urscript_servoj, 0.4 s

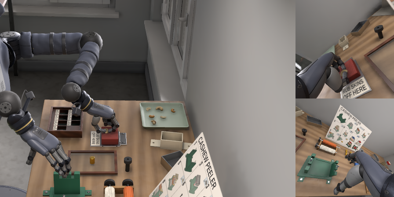R joints 64 70 -27 107 73 -97 25, 503 -404 215, 0 0 -100, 100 0 0, 96, tips 15 -12 123, 21 106 124, 4 106 125, -13 107 122, -28 104 102. L joints 94 23 -103 112 44 -94 110, 545 59 32, 18 6 -98, -94 -30 -19, 1, tips 17 -35 106, 19 -55 108, 6 -45 63, -10 -43 56, -22 -42 50. Torso joints 550. Base. Camera 988 -1451 1121, -17 85 -51, 97 23 6
servoj([1.1161, 1.2198, -0.4674, 1.8673, 1.2782, -1.6892, 0.4374]) # right
rq_move(0) # right
set_thumb([0.015, -0.012, 0.123]) # right
set_index([0.021, 0.106, 0.124]) # right
set_middle([0.004, 0.106, 0.125]) # right
set_ring([-0.013, 0.107, 0.122]) # right
set_little([-0.028, 0.104, 0.102]) # right
servoj([1.6445, 0.3949, -1.8002, 1.9539, 0.7644, -1.6387, 1.9227]) # left
rq_move(253) # left
set_thumb([0.017, -0.035, 0.106]) # left
set_index([0.019, -0.055, 0.108]) # left
set_middle([0.006, -0.045, 0.063]) # left
set_ring([-0.010, -0.043, 0.056]) # left
set_little([-0.022, -0.042, 0.050]) # left
set_torso([0.550])
set_base([0.000, 0.000, 0.0000])

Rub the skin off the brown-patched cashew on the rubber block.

rq_move(226) # left
set_thumb([0.016, -0.026, 0.106]) # left
set_index([0.018, -0.064, 0.108]) # left
set_middle([0.006, -0.045, 0.065]) # left
set_ring([-0.010, -0.042, 0.057]) # left
set_little([-0.022, -0.041, 0.052]) # left
set_base([0.000, 0.000, 0.0002])
